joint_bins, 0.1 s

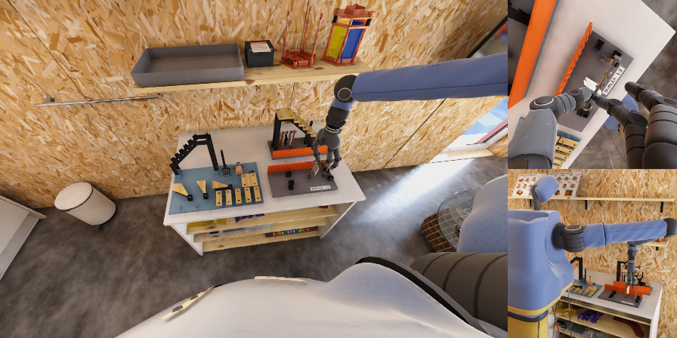R joints 104 58 -124 109 -68 2 -67, 668 -433 163, -4 0 -100, -90 -43 4, 32, tips 0 -13 174, 15 66 178, -15 16 176. Torso joints 791. Head -9 52. Camera 131 -20 840, 61 -9 -79, -15 -99 0

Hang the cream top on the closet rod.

128 128 128 128 128 128 129 29 128 128 128 128 128 128 128 128 128 128 128 128
